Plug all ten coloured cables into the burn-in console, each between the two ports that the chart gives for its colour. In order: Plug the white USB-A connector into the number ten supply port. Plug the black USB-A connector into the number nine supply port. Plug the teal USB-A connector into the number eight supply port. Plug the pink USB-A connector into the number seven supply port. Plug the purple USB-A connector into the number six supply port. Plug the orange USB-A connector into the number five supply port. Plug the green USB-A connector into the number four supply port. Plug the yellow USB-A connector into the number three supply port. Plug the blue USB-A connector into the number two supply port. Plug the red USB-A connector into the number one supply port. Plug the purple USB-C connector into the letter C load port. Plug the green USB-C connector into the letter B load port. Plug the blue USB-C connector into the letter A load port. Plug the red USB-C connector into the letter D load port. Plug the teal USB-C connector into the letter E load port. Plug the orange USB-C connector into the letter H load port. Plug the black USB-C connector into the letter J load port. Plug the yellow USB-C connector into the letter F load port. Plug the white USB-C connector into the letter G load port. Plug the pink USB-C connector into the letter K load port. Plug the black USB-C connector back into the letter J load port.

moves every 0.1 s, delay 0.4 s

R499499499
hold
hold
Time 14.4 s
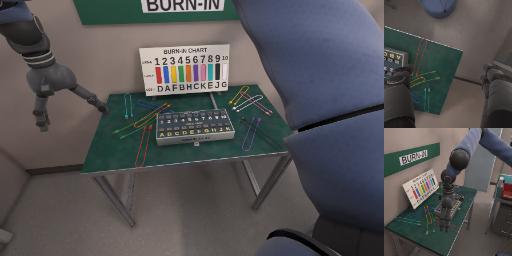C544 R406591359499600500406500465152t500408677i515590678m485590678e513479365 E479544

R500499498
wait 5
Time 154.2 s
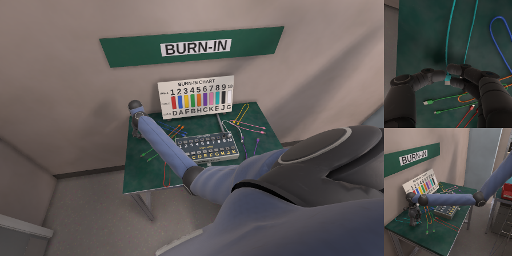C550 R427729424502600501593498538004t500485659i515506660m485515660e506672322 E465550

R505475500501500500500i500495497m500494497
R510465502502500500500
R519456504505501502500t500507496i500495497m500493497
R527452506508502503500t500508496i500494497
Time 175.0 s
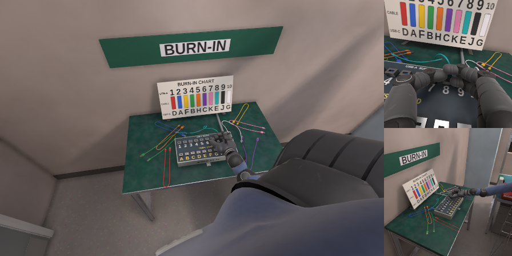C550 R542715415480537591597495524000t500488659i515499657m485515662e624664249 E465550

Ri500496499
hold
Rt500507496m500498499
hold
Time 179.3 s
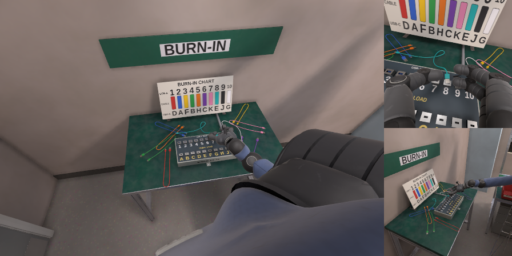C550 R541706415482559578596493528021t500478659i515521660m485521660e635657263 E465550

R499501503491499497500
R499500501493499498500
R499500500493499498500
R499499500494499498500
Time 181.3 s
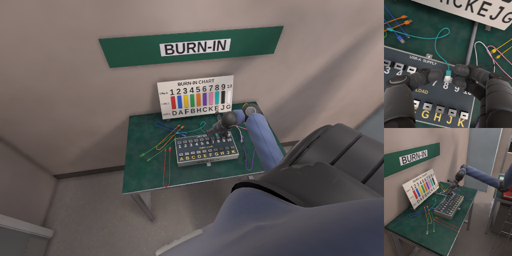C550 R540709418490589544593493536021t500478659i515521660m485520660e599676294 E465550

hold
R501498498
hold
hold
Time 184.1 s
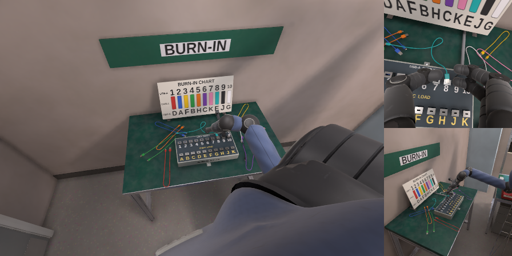C550 R540703419498582558597488521021t500478659i515521660m485521660e609674281 E465550

R494507503493519491500e484502543
R495504503492511493500e466518518
R498501501492502497500e453531487
R501500499491497499500
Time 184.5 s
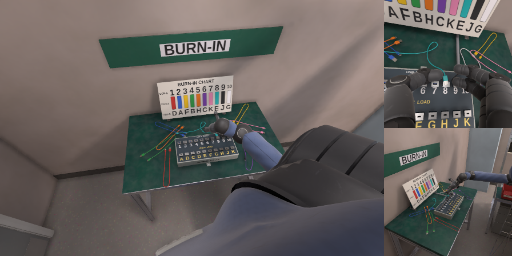C550 R538703420511579561598481506021t500478659i515521660m485521660e622664290 E465550

R500501497491497499500e444531477
R499500499492497499500e455520491
R500500501492497499500
R499502501491497499500
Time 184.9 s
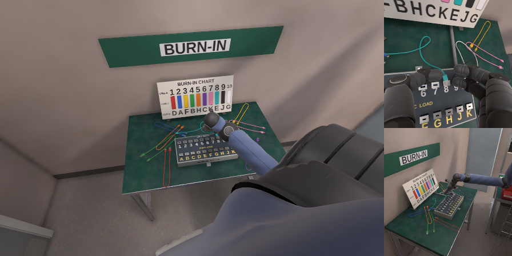C550 R539704420520585548597476502021t500478659i515521660m485521660e604676288 E465550

R499501500492497499500e467509504
R500500500491496499500e468507506
R501501500486492501500e450509509
R501503501482488503500
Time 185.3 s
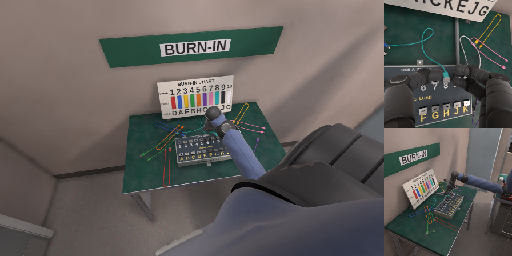C550 R539705421519591538597476510021t500478659i515521660m485521660e584684285 E465550

R498506501481486504500
R498511501485487504500e452501519
R500514500489489504500e469499514
R501512499492494502500e486498513
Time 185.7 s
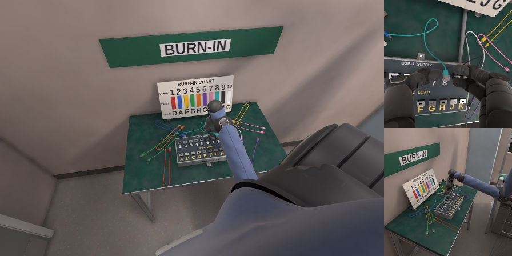C550 R539707421512597521595482526021t500478659i515521660m485521660e562688288 E465550

R500506499494498499500
hold
R499499499499500499500
hold
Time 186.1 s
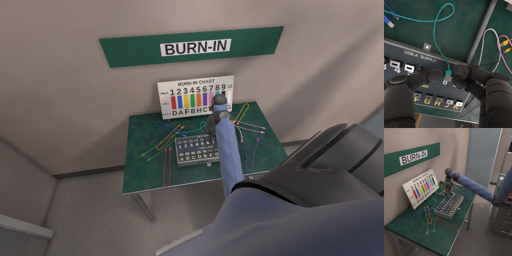C550 R539713421504600504590494542021t500478659i515521660m485521660e546688293 E465550

hold
hold
R501501499
R502503499501500500500
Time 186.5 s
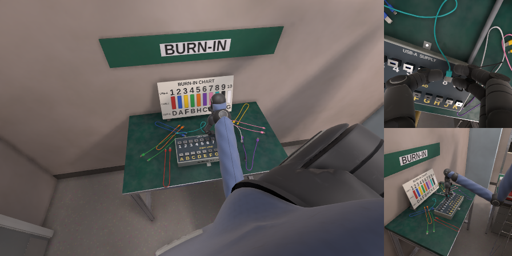C550 R539714421506600501590494543021t500478659i515521660m485521660e547687295 E465550

R502504499
R502503499502499500500
R502503500
R501503499
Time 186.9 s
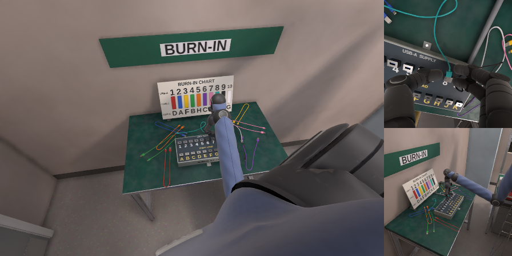C550 R539715421506600502590494543021t500478659i515521660m485521660e548687295 E465550

R500503499
R500503499
R500502499
R500502499
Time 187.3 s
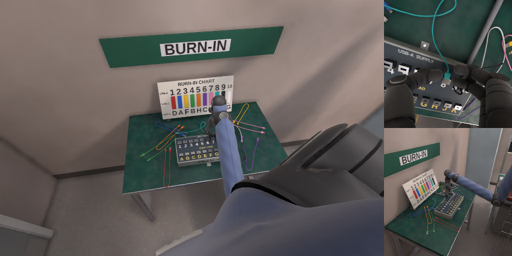C550 R540717421506600503590493544021t500478659i515521660m485521660e548688294 E465550

R500501499
hold
hold
R499499498
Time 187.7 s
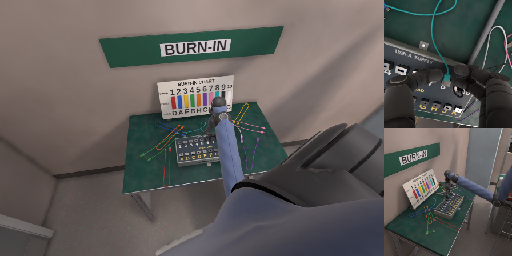C550 R540719421506600503590493544021t500478659i515521660m485521660e548688293 E465550

Rt500504500i500496500m500496500
Rt500505500i500495500m500495500
Rt500505500i500495500m500495500
Rt500504500i500495500m500495500
Rt500503500i500495500m500495500
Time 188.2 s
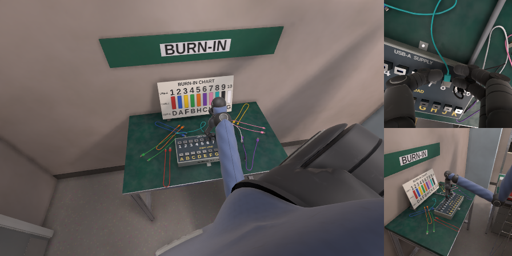C550 R540719421506600503590493544019t500478659i515520660m485520660e549688293 E465550

Rt500503500i500495500m500495500
Rt500499500i500495500m500500499
Rt500499499i500495500m500500499
Ri500495500
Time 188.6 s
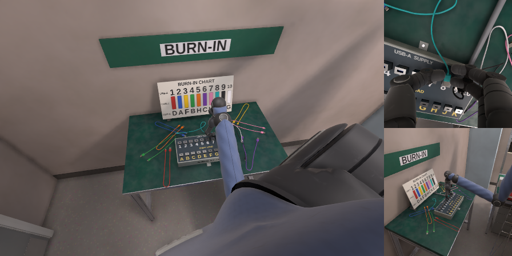C550 R540719421506600504590493544008t500484659i515514660m485514661e549688293 E465550

Ri500495500
Ri500495500
Rt500503499i500499499m500498499
Rt500504500i500497500m500497500
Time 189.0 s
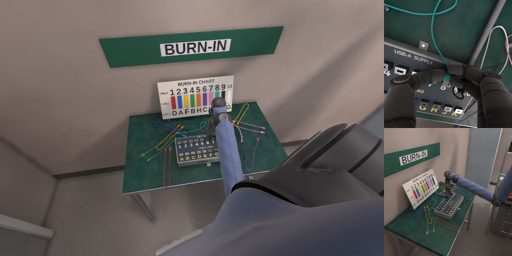C550 R540719421506600504590493544006t500483659i515508660m485514660e549688293 E465550

Rt500503500i500498500m500498500
Rt500503499i500498499m500498499
Rt500506497i500496498m500495497
Rt500507496i500495497m500493497
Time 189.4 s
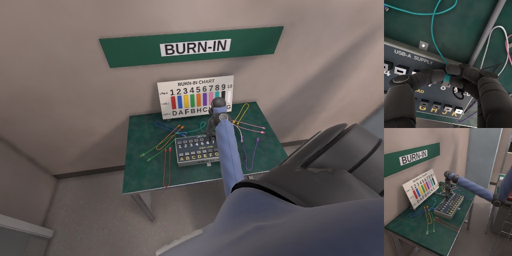C550 R540719421506600504590493544003t500484659i515504660m485514660e549688293 E465550

Rt500507496
hold
Rm500492496
hold
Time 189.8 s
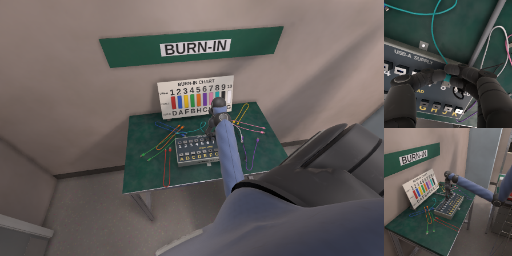C550 R540719421506600503590493544000t500485659i515500659m485515661e549688293 E465550

Rt500508496i500498499m500491496
R500498499t500509495i500497498m500490495
R500496499
R500493499
R500490499
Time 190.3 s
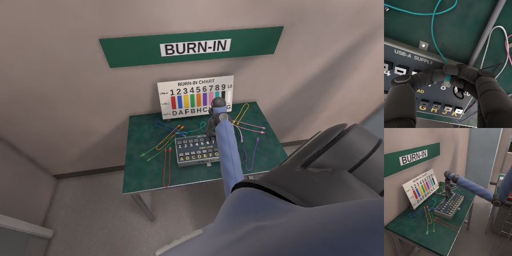C550 R540719421506600503590493544000t500485659i515499658m485515661e549688293 E465550

R499486499
R499484499
R500489498
hold
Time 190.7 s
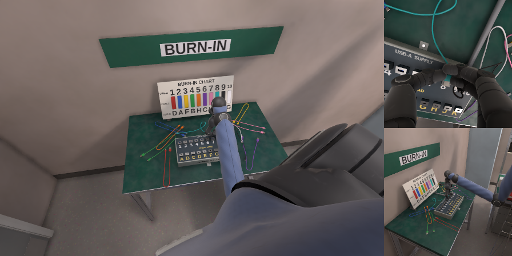C550 R540718421506600504590493544000t500486659i515499658m485515662e548688294 E465550

R500498499
hold
hold
hold
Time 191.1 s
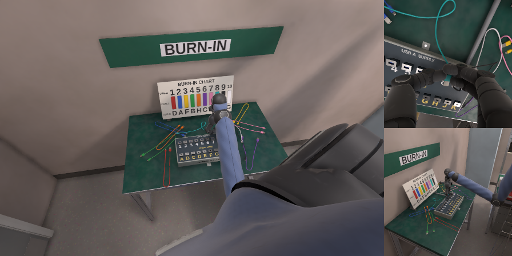C550 R540713421506600504590493544000t500486659i515499658m485515662e548688295 E465550

R500494498501500500500
R500490498504500500500
R500487497512502500500
R501487495519504500500
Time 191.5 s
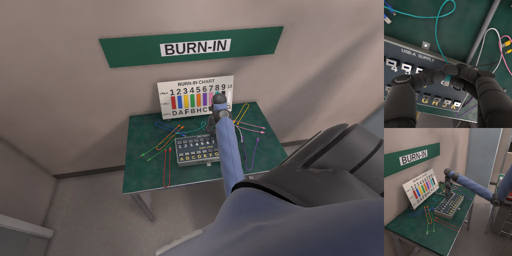C550 R540713421506600504590493544000t500486659i515499658m485515662e548687295 E465550

R501488494523505501500e519505455
R501491494523504502500e525503453
R500494495523504502500
R500495496523503502500
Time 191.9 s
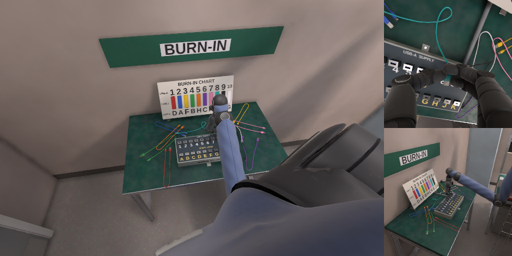C550 R540709421506598519591487539000t500486659i515499658m485515662e553689286 E465550

R501495496524502503500e577484467
R500495496525501504500e572479471
R500496495525501503500e559479476
R499495494527501503500e553477481
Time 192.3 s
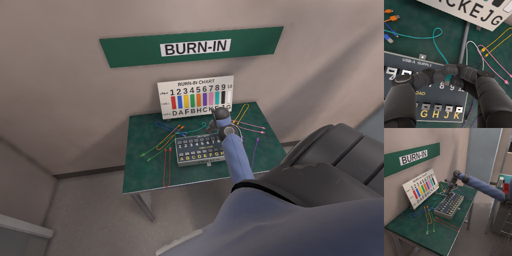C550 R540706421507587549593477528000t500486659i515499658m485515662e575687270 E465550

R500495493530501503500e557472487
R501496492532500504500e555470497
R503500491533498504500e550471508
R503505490533497503500e541475520
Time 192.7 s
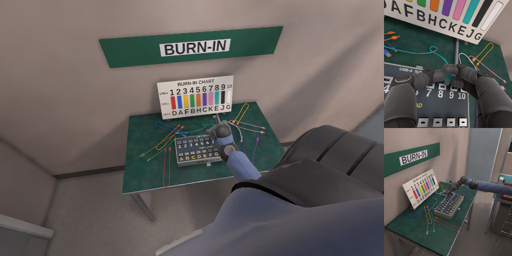C550 R540704420504565576595473517000t500486659i515499658m485515662e603678261 E465550

R503510489528497503500e524485520
R502515491518497501500e502499504
R500517494508499500500e492505494
R499513496503500500500
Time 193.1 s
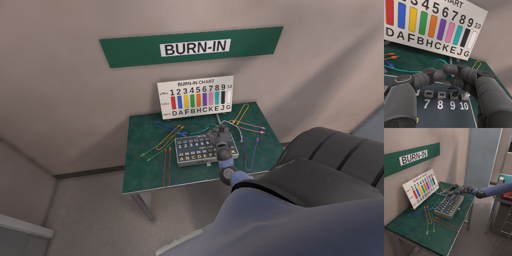C550 R540703418500525597596473507000t500486659i515499658m485515662e623666265 E465550

R500507498
hold
hold
R500499499
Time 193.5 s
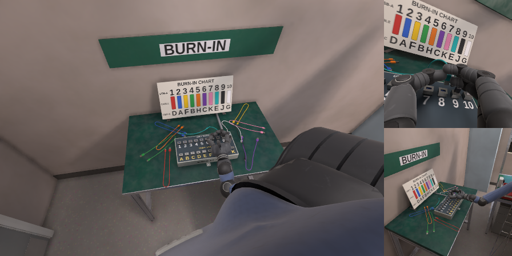C550 R541709415497509600596474505000t500486659i515499658m485515662e623667264 E465550

hold
hold
hold
R499499499
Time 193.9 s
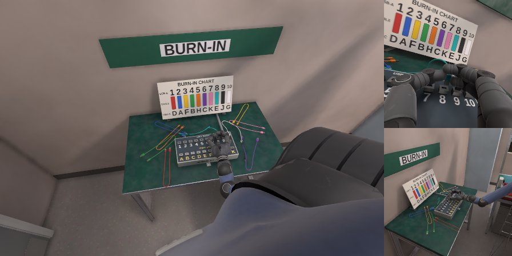C550 R541710415497509600596474505000t500486659i515499658m485515662e622667264 E465550

R499499500
hold
hold
hold
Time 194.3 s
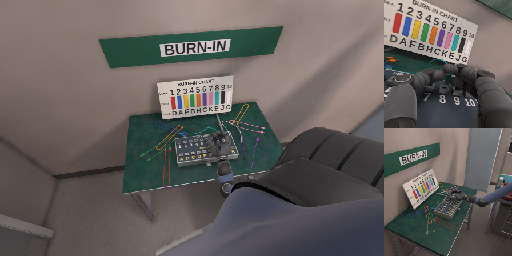C550 R541710415497509600596474505000t500486659i515499658m485515662e622667264 E465550

hold
hold
R499500498
R499501496499500500500
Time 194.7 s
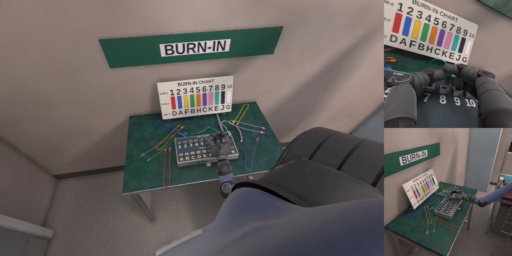C550 R541710416497509600596474505000t500486659i515499658m485515662e622667264 E465550

R499501496
R499501496499500499500
R499502498
R500501499
R500500500
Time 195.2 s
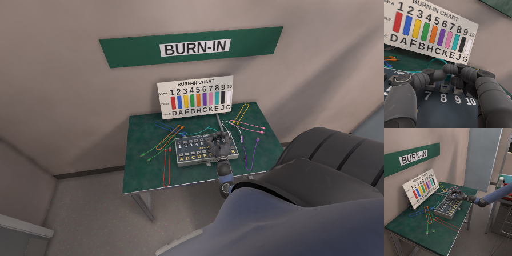C550 R541711415497510599596474505000t500486659i515499658m485515662e622667264 E465550

R500500500
hold
R499499500
R499499500
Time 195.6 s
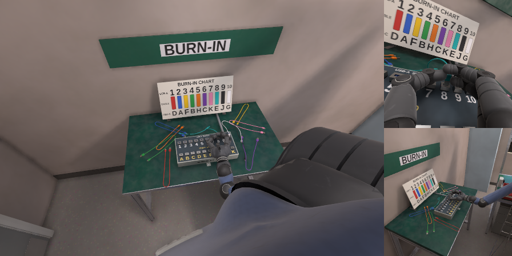C550 R541712415497510599596473505000t500486659i515499658m485515662e622667264 E465550

R500499500
R500499500
R500500500
hold
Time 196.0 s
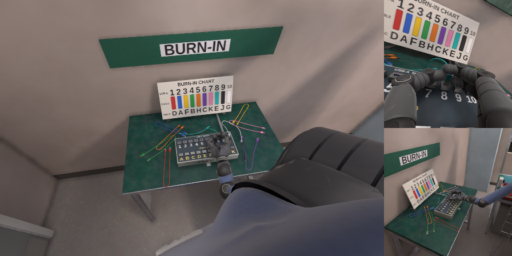C550 R541713415497510599596473505000t500486659i515499658m485515662e622668264 E465550

R500499499
hold
hold
hold
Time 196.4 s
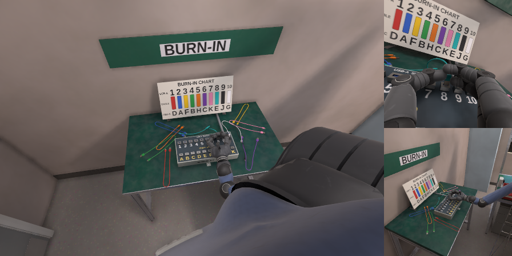C550 R541713416497510599596473505000t500486659i515499658m485515662e622668264 E465550

hold
hold
hold
R499499499
R499499500
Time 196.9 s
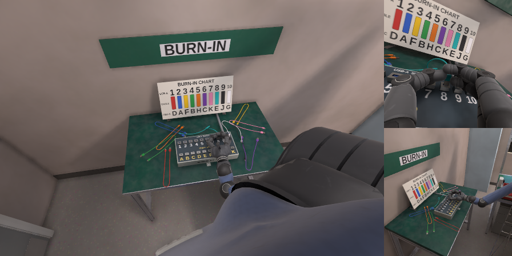C550 R541713415497510599596473505000t500486659i515499658m485515662e622668264 E465550

R498499500500499500500
hold
R498499499500501501500
R498499499500502502500
R499499499500500503500
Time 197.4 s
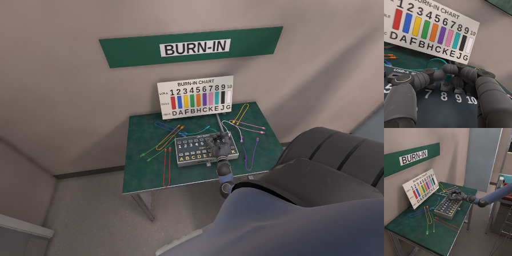C550 R541713416497510599596473506000t500486659i515499658m485515662e622667265 E465550

R501499499499499505500
R502499499499501506500
R501499499499503505500
R501499500499501504500
